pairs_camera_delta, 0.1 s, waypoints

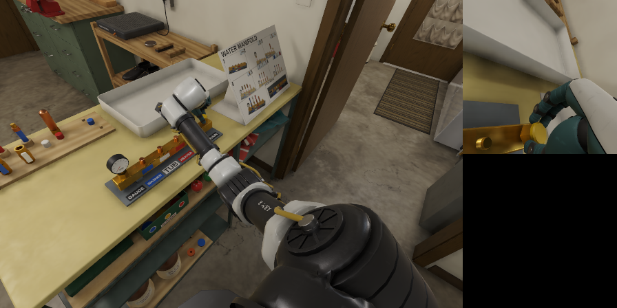R -108 -138 840, 22 53 82, -26 -78 58, 21, tips 15 27 124, 24 61 125, 6 65 126, -10 43 56, -22 42 51. Base. Head -50 44. Camera 605, 5 -69 -72

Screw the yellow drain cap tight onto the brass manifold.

position x=+0 y=-5 z=-3 rotation rx=-0.4 ry=+5.2 rz=+4.7 grip=-14 thumb thumb_x=+1 thumb_y=+14 thumb_z=-4 index index_x=-1 index_y=-4 index_z=+0 middle middle_x=+0 middle_y=-8 middle_z=-3 ring ring_x=+0 ring_y=-1 ring_z=+0 little little_x=+1 little_y=-1 little_z=+1 | base forward=+0 left=+0 turn_left=+0.0 | head pan=+0.1 tilt=+0.0
